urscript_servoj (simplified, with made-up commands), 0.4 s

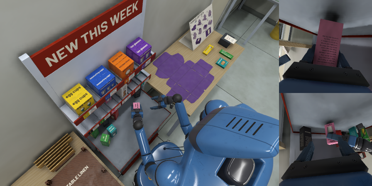R joints 23 -9 132 41 -90 -45, 465 -220 835, 63 44 -64, -57 82 0, 79. L joints -31 6 97 20 -41 -21, 559 -126 780, 64 -64 -44, 71 71 0, 60. Torso joints 538. Base. Camera 191 387 2160, 28 -40 -87, -74 -67 7
right: servoj([0.3990, -0.1651, 2.3029, 0.7127, -1.5668, -0.7941])
right: rq_move(42)
left: servoj([-0.5357, 0.1023, 1.6880, 0.3444, -0.7145, -0.3740])
left: rq_move(93)
set_torso([0.538])
set_base([0.000, 0.000, 0.0000])

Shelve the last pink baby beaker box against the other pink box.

right: servoj([0.4067, -0.1767, 2.2989, 0.7153, -1.5633, -0.8141])
left: servoj([-0.5358, 0.1018, 1.6892, 0.3438, -0.7145, -0.3735])
left: rq_move(101)
set_base([0.000, 0.000, -0.0001])
